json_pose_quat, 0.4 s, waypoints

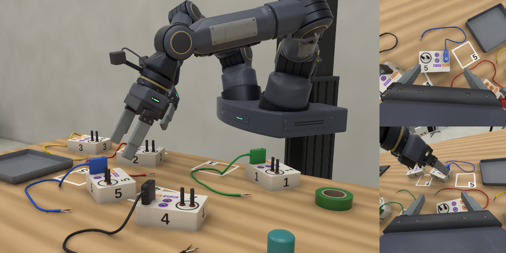R 580 340 93, 49 71 -52, 76 -63 -15, 92. L 656 471 85, 49 -1 -87, 1 -100 2, 110. Camera 785 1186 263, -35 -92 -20, -94 35 0
{"right": {"position": [0.580, 0.340, 0.093], "rotation": [0.267, -0.804, -0.335, -0.413], "gripper": 0.092}, "left": {"position": [0.656, 0.471, 0.085], "rotation": [0.010, 0.968, 0.008, 0.252], "gripper": 0.110}}

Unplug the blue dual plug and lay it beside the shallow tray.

{"right": {"position": [0.587, 0.371, 0.099], "rotation": [0.246, -0.756, -0.408, -0.450]}, "left": {"position": [0.671, 0.495, 0.085], "rotation": [-0.015, 0.974, 0.060, 0.218]}}
